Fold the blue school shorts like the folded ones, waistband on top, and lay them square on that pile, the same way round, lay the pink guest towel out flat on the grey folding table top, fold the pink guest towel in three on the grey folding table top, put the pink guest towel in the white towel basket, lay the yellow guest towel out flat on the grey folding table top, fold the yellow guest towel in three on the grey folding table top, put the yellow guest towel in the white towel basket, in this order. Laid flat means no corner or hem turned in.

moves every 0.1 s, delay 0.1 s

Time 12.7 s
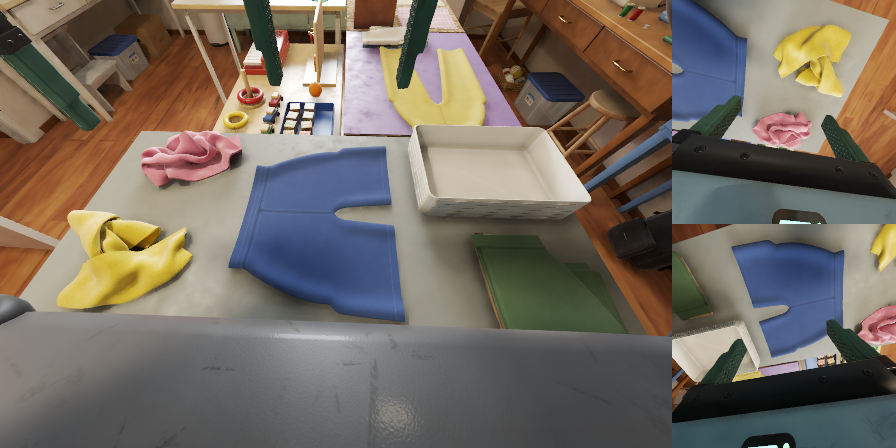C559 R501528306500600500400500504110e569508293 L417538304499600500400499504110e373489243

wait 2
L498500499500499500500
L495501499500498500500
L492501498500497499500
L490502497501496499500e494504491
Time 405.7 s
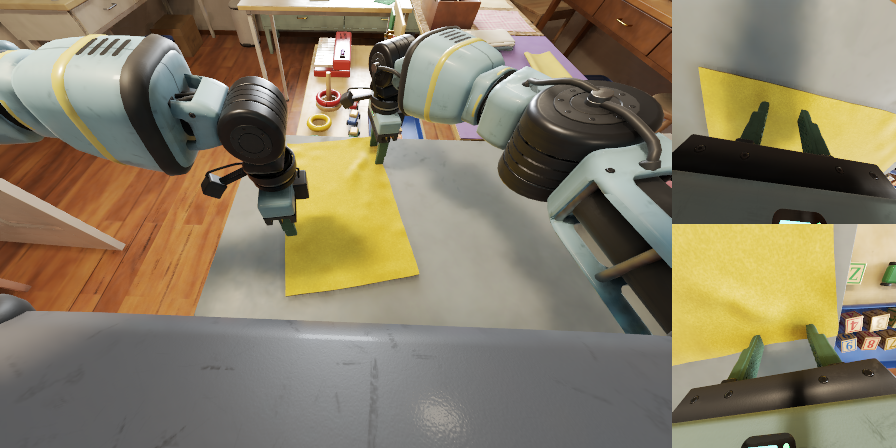C559 R527604367500600500488500599059e562540299 L478593307500600500489500599041e403526295

R501479496
R502478490499500500500
R502479486 L500499500
R502484485
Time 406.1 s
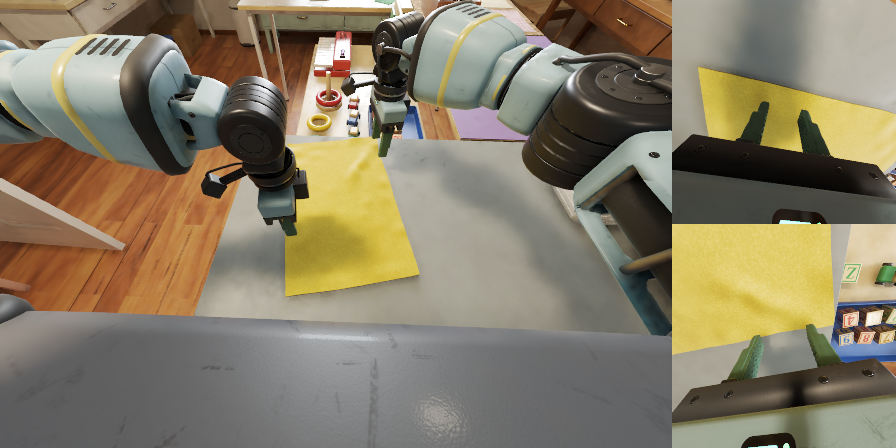C559 R527596364500600500487500599059e567535298 L478593307500600500489500599041e403526295

R502491490
hold
hold
R500500500
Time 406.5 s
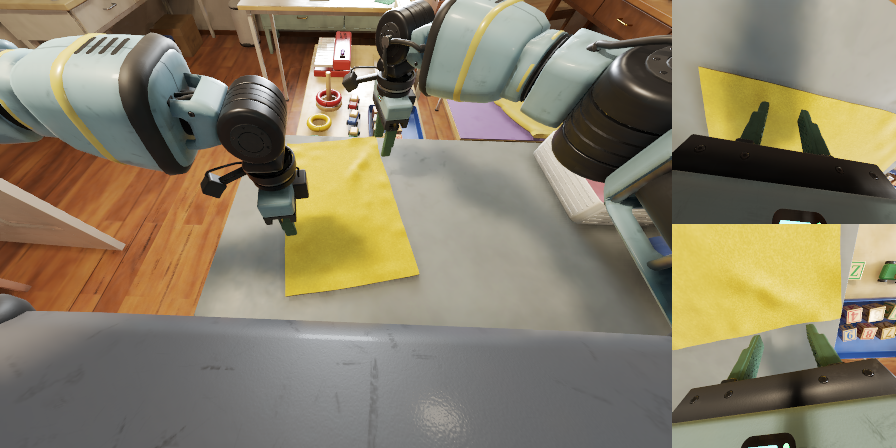C559 R528592360500600500487500599059e573532298 L478593307500600500489500599041e403525295

R500499498500500500483
R501498486
R502497473
R504497463
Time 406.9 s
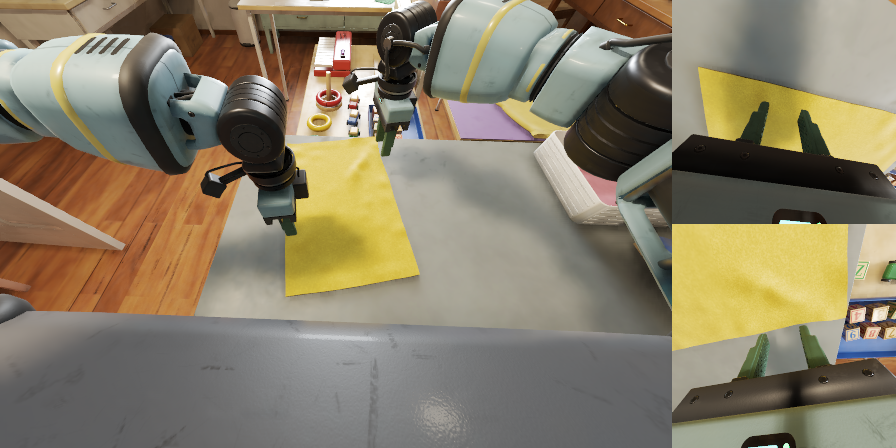C559 R528592356500600500487500599042e576531297 L478593307500600500489500599041e403525295

R505497457
R505499454500500500500
R505500453e531492488
R504503453e527492488
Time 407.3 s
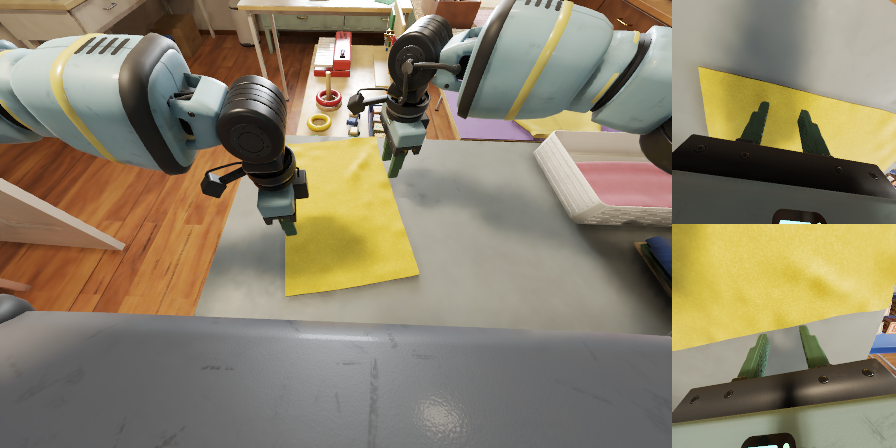C559 R530591338500600501487499599042e591528293 L478593307500600500489500599041e403525295

R504505454
R504506460
R504507467
R502505481
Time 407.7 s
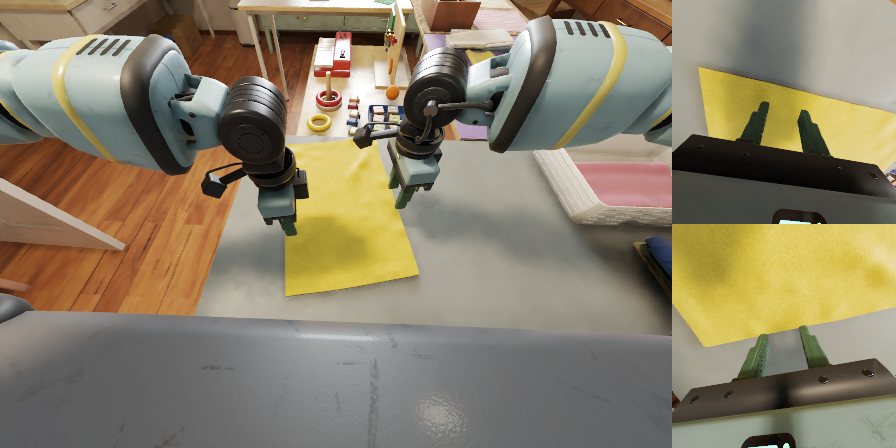C559 R532593320500600501487499599042e601526289 L478593307500600500489500599041e403526295

R500502493
R500500499
hold
R500501501 L500501500
R500506500 L500506500
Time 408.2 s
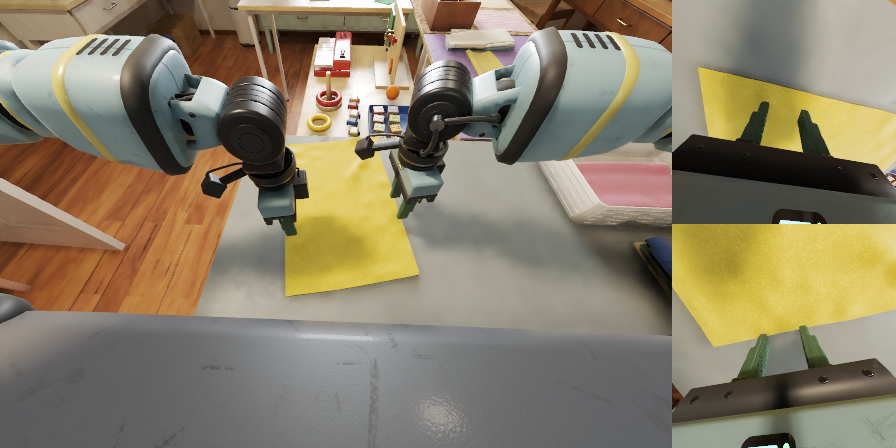C559 R532594316500600500487500599042e603526288 L478593307500600500489500599041e403526295

R500511499 L499512501
R500515499 L499515501500499500500
R500517499 L499516501
R500516499 L500516501500499500500
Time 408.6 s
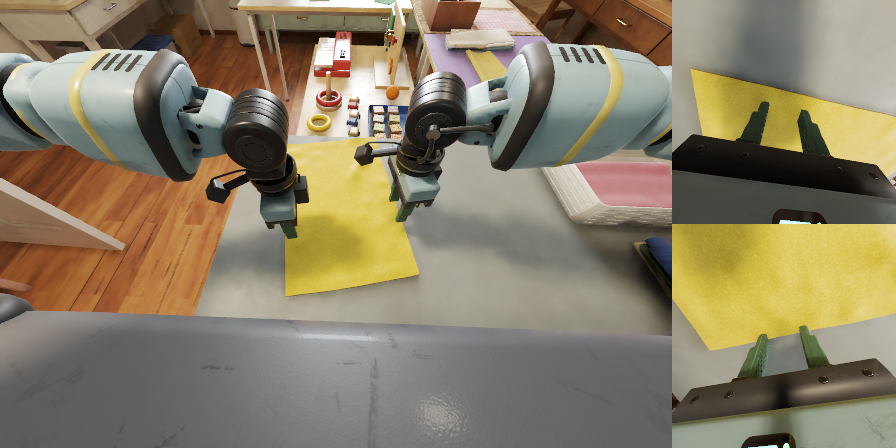C559 R532598316500600500487500599042e603529288 L478598307500600500488500599041e403528295

R500513499 L500513501500499500500
R500508499500499501500 L499508500
hold
R500500500500500500500
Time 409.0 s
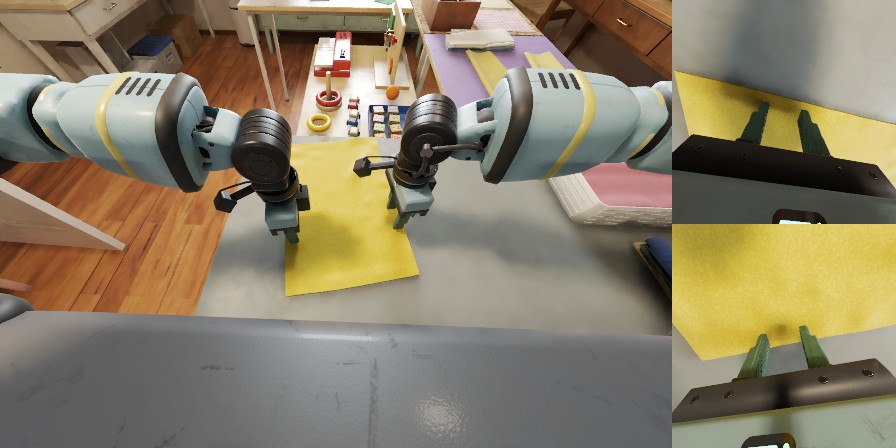C559 R532604316500600500486500599042e603532288 L478603307500600500487500599041e403531296

hold
hold
R500501500 L500501500
R500502500 L500502500
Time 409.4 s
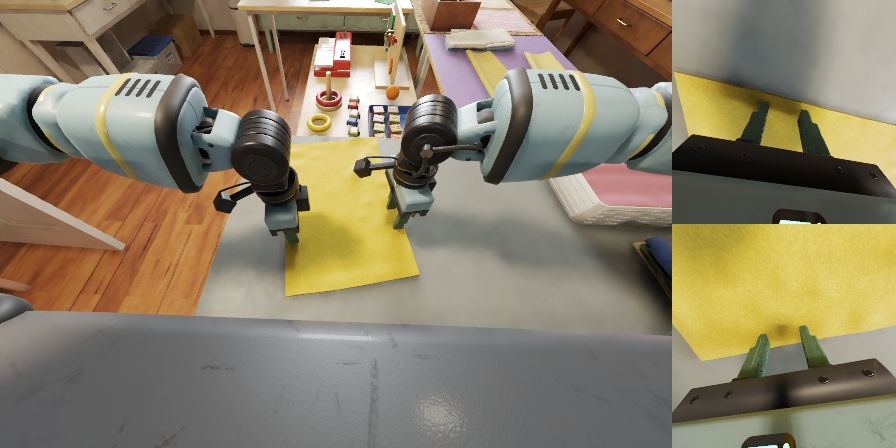C559 R532604316500600500486500599042e603532288 L477603307500600500487500599041e403531296

R500503500 L500503500
R500503500 L501503500
R500504500 L500503500
L500504500
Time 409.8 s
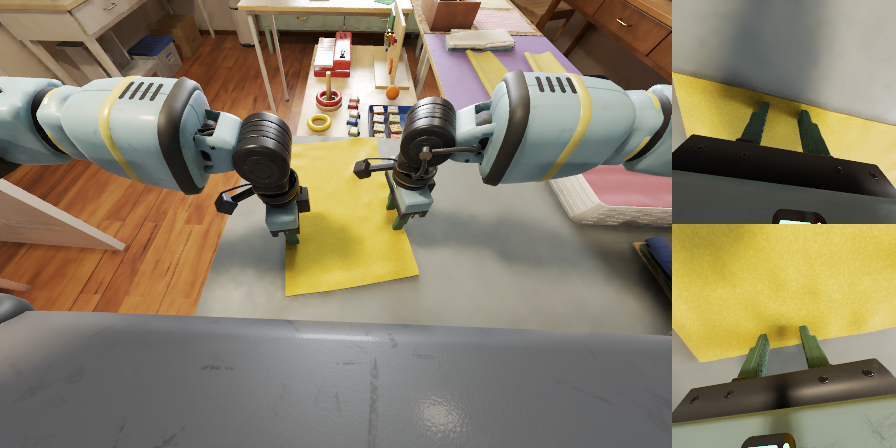C559 R532605316500600500486500599042e603532288 L478604307500600500487500599041e403532296

hold
hold
R500503500500500500490 L500503500499500500490
R500503501500500500490 L500503502499500500490
R500503503500500500490 L500503503500500500490
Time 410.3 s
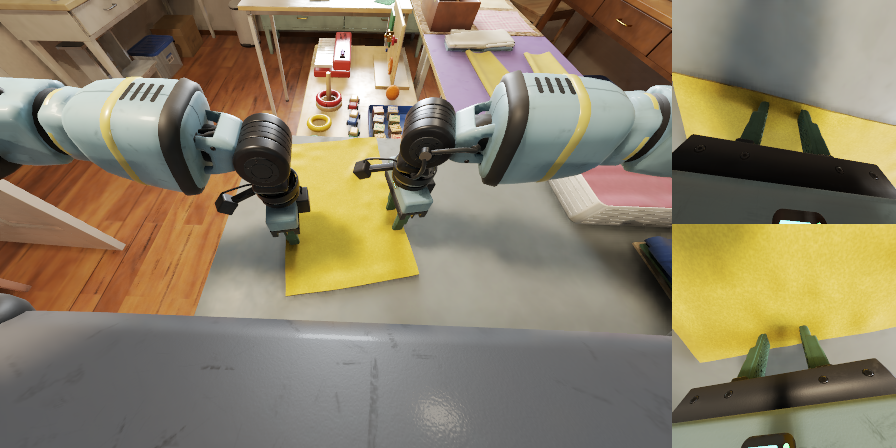C559 R532605316500600500486500599036e603533289 L478604308500600500487500599038e403532296

R500503504500500500490 L499503503500500500490
R500503504500500500490 L499503504500500500490
R500504504499500500490 L499503504500500500490
R500503504499500500492 L499503504500500500491
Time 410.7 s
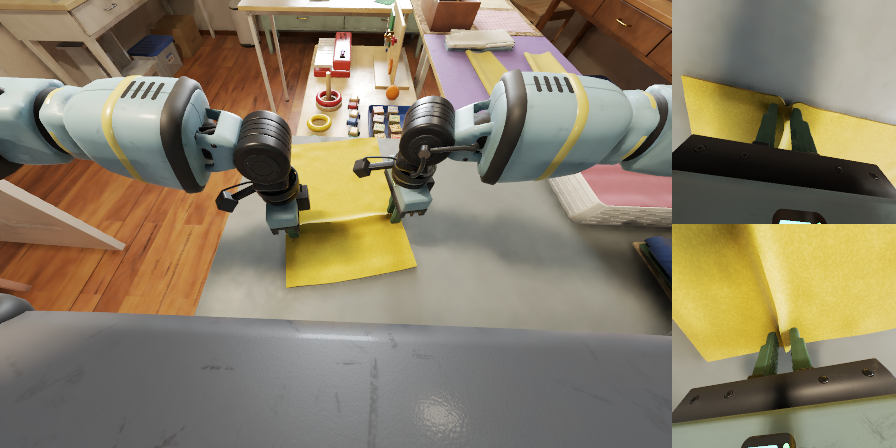C559 R532605317500600500486500599017e602533289 L477604309500600500487500599019e403532296

R500503504500500500494 L499503504499500500494
R500503504 L499504504500500500495
R500503504 L499503504
R500504504 L499503504
